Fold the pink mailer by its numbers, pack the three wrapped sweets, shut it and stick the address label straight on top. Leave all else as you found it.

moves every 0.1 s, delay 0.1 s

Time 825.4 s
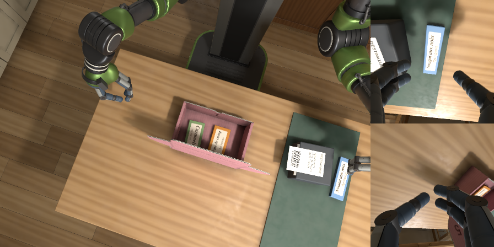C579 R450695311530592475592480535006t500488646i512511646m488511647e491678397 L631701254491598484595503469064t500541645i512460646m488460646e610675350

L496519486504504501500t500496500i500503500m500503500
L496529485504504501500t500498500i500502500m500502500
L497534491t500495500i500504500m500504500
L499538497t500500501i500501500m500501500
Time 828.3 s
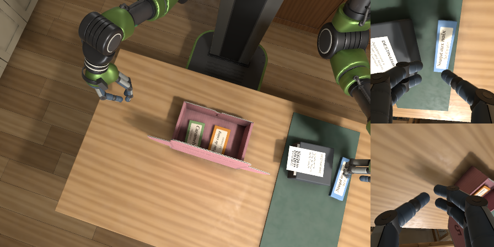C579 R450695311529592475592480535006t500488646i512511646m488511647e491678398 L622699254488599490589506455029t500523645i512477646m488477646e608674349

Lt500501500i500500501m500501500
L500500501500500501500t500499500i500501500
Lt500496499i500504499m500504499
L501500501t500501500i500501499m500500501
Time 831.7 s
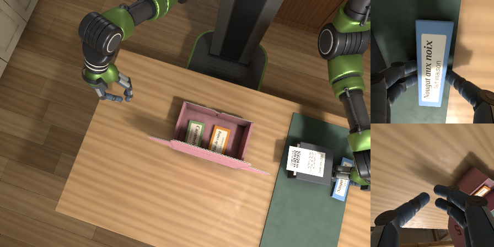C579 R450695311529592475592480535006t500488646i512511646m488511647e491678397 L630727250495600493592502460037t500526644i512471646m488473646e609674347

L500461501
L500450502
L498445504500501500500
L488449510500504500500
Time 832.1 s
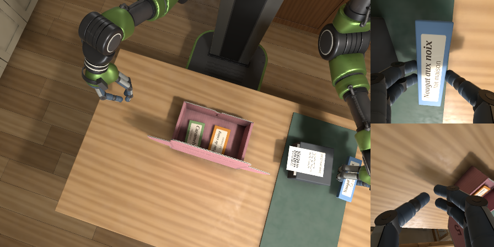C579 R450694311529592474592480535006t500488646i512511646m488511647e491678397 L630712250495600492592502460037t500526644i512471646m488473647e609673345

L475459516500509501500
L461474522500514502500
L451485525500517503500
L446492526500518503500
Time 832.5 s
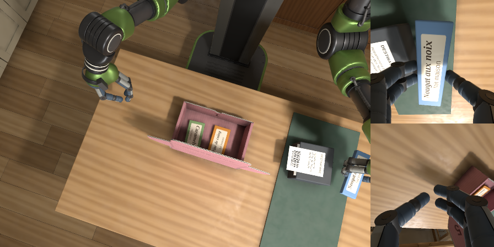C579 R451695311529592475592480535006t500488646i512511646m488511647e491678397 L620699255493599493586503449037t500526644i512471646m488473647e606675350

L443494525501519503500
L443496525501519503500
L443497524501518502500
L443498523500517502500
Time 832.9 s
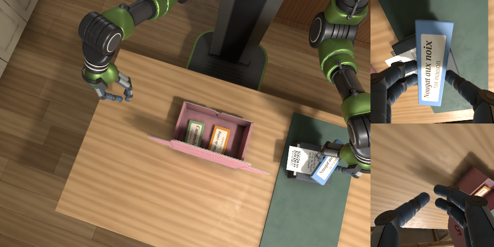C579 R450695311529592475592480535006t500488646i512511646m488511647e491678397 L600697264488599496572505431037t500526644i512471646m488473647e603677358

L443498522500516502500
L442498521500515501500
L442499520501515501500
L441501519500514500500
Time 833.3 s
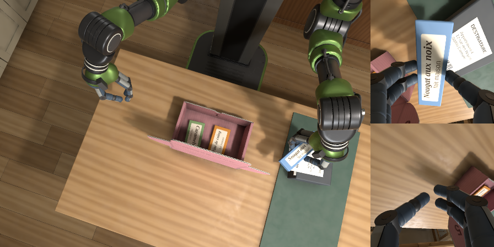C579 R450695311529592475592480535006t500488646i512511646m488511647e491678397 L579697272487599498557506418037t500526644i512471646m488473647e600678362

L441501518500513500500
L441502518500513500500
L441502517500512500500t500493499m500509497
L441503516499512500500
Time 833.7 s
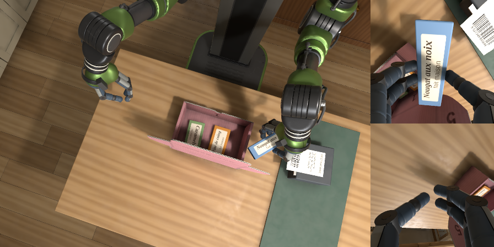C579 R450695311529592475592480535006t500488646i512511646m488511647e491678397 L557698278488599501542506409037t500526644i512471646m488473647e596677362

L440504515499511499500
L440505514499511499500
L440506513499510499500
L441507512498509499500
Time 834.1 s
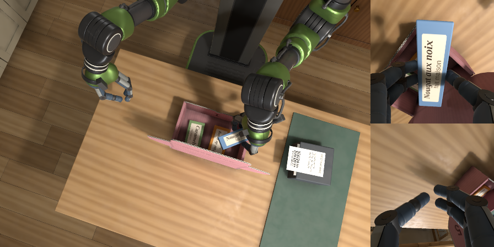C579 R450695311529592474592480535006t500488646i512511646m488511647e491678397 L535700283490599501529504404037t500527645i512472646m488473646e588675359

L447506511498508499500
L466504508
L486501504
hold
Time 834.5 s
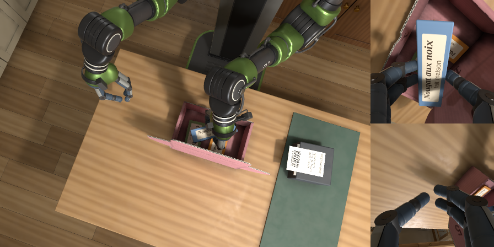C579 R450695311530592474592480535006t500488646i512511646m488511647e491678397 L518702286492600500521502402037t500527645i512472646m488473646e581673357

hold
hold
hold
hold
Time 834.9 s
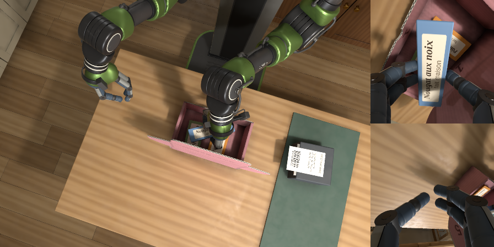C579 R450695311530592474592480535006t500488646i512511646m488511647e491678397 L518702286491600500521502402037t500527645i512472646m488473646e581674357

L502499500
hold
hold
hold
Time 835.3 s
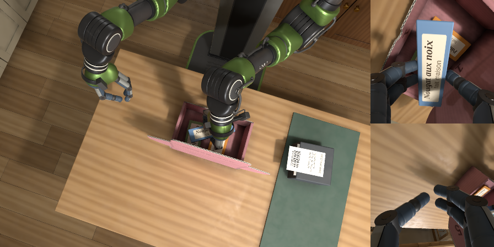C579 R450695311530592474592480535006t500488646i512511646m488511647e491678397 L518702286491600500521502402037t500527645i512472646m488473646e582674357

L502518501
L502537501
L503550501
L502548500
